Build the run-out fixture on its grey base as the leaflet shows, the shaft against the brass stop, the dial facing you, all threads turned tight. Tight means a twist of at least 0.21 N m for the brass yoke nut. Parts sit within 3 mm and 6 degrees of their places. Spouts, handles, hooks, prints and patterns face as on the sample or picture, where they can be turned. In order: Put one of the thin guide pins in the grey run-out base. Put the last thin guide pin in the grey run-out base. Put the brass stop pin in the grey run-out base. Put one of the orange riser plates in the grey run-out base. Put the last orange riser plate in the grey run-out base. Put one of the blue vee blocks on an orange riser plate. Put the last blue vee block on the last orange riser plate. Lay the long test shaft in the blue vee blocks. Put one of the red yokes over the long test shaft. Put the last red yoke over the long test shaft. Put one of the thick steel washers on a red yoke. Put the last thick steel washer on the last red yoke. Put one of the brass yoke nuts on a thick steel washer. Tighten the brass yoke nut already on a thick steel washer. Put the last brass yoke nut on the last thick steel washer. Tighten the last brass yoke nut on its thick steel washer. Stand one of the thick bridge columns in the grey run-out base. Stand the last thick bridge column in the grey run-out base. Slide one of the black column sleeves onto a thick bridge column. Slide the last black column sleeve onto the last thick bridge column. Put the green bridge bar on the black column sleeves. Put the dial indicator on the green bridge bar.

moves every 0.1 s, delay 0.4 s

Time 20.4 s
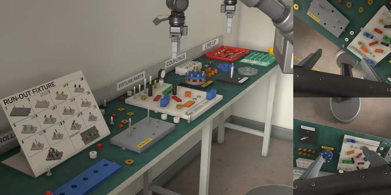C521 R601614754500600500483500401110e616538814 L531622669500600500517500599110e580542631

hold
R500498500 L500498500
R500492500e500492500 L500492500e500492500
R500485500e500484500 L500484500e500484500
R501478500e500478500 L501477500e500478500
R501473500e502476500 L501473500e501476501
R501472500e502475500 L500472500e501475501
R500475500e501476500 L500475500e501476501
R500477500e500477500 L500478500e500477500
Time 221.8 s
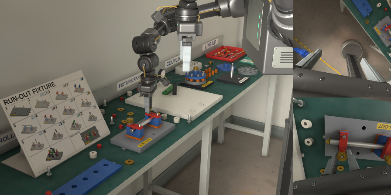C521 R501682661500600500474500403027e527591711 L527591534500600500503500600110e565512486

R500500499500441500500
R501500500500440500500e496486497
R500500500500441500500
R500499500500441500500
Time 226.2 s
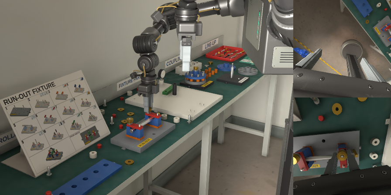C521 R501682661500600500561500579027e526588710 L526591534500600500503500600110e565512486

R501500501500556500500e500498501
R501499501500556500500e500499501
R501499501500555500500
R501499501499556500500e500499501
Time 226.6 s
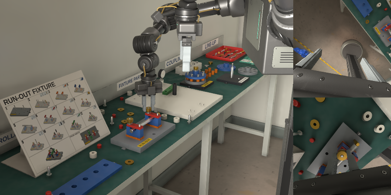C521 R501682661500600500599500512026e526588710 L527591534500600500503500600110e565512486

R501499501499557500500
R501499501500556499500e499497499
R501499501500555499500e499498499
R501499501500556500500
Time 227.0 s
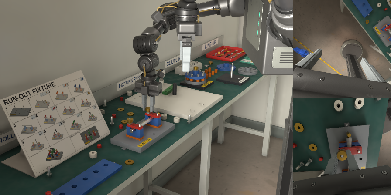C521 R501682661500600500579501439026e526588710 L526591534500600500503500600110e565512486

R501499500500552500500
R501499500499534500500
R501499500499514500500
hold
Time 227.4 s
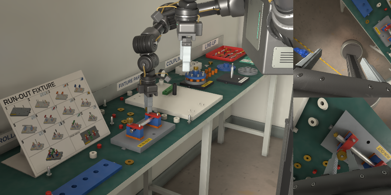C521 R501682661500600500513500401026e526589710 L527591534500600500503500600110e565512486

R501499500500500500500
Re499496500
hold
hold
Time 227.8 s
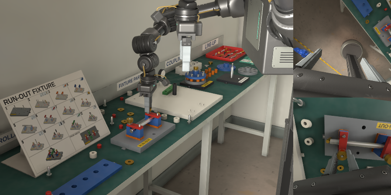C521 R501682661500600500473500404026e527591711 L527591534500600500503500600110e565512486

hold
R501499500500496500510
R501499500500490500509
R501499500500473500500
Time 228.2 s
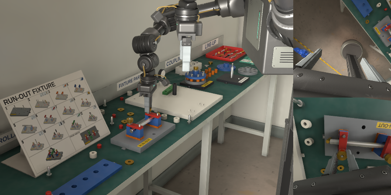C521 R501682661500600500473500404026e526590711 L527591534500600500503500600110e565512486

R501499500500456500500
R500500500500447500500e496488497
R499500500500445500500
R500500500500445500500
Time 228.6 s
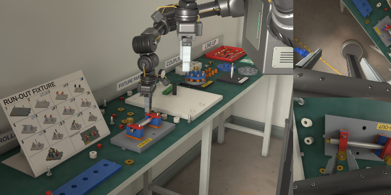C521 R501682661500600500482500402035e526589711 L527591534500600500503500600110e565512486

R501500500500445500500
R501499500500445500500e496487496
R500499500500445500500
R499499500500446500500
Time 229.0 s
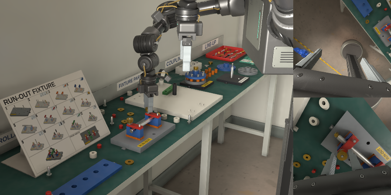C521 R501682661500600500552500415035e525585710 L527591534500600500503500600110e565512486

R500500500500446500500e496488493
R500500500500446500500
R500500500500445501500
R500500500500446501500
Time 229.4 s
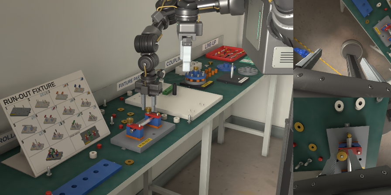C521 R502681661500600500597500476035e523580708 L527591534500600500503500600110e565512486

R501500500500446500500
R501500500500446500500e498493496
R500500500500449500488e499498498
R499499501500468500500
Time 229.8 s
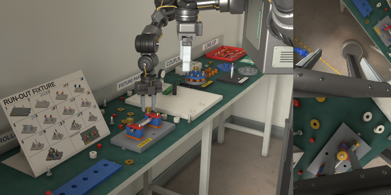C521 R501682661500600500587500550035e522575706 L527591534500600500503500600110e564512486

R500499501500492500500
R501500501500521500500
R501500500500542500500
R500500500500553500500
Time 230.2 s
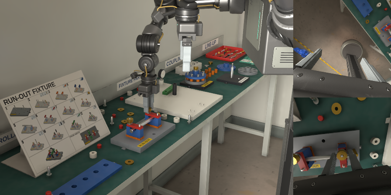C521 R501682661500600500533500594035e522574704 L527591534500600500503500600110e565512486

R500500500500555500495
R500500501500556500500
R500500501500556500500e503512504
R500500501500556500500
